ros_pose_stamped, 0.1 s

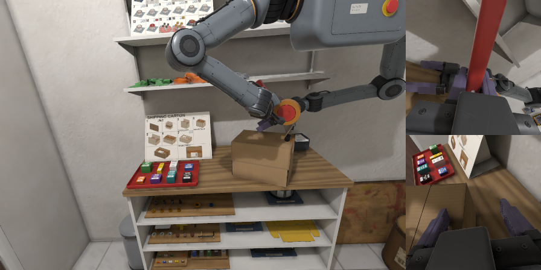R 305 151 211, 35 75 -56, 90 -43 -2, 94. L 182 149 374, 81 -59 -3, -47 -66 58, 26. Base. Camera -661 553 545, 94 -8 -34, -11 -99 -7
right_pose: {position: {x: 0.3049, y: 0.1514, z: 0.2107}, orientation: {x: -0.749, y: -0.469, z: -0.392, w: 0.257}}
right_gripper: {position: 0.0940}
left_pose: {position: {x: 0.1820, y: 0.1492, z: 0.3735}, orientation: {x: 0.716, y: -0.003, z: 0.565, w: 0.410}}
left_gripper: {position: 0.0263}
base: {forward: 0.0000, left: 0.0000, turn_left: 0.000}

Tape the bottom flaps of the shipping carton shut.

right_pose: {position: {x: 0.3027, y: 0.1496, z: 0.2030}, orientation: {x: -0.750, y: -0.475, z: -0.388, w: 0.247}}
left_pose: {position: {x: 0.2027, y: 0.1822, z: 0.3445}, orientation: {x: 0.712, y: 0.072, z: 0.517, w: 0.469}}
left_gripper: {position: 0.0000}
base: {forward: -0.0001, left: 0.0000, turn_left: 0.000}
